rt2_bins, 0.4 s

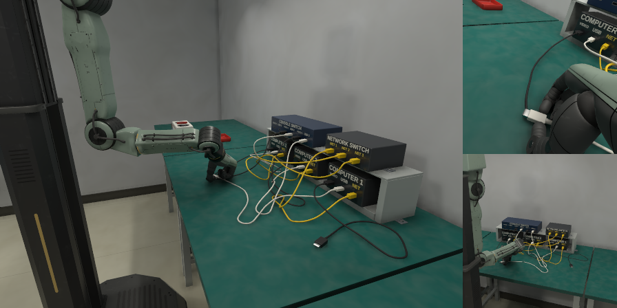R 445 27 798, -19 32 -93, 86 52 0, 6, tips 22 38 128, 24 74 130, 8 52 89, -13 49 79. Base. Camera 216 -923 1211, 28 91 -30, 95 -30 -2

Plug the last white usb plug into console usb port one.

0 128 128 128 128 128 128 255 128 131 126 129 123 126 128 129 127 128 128 128 128 128 128
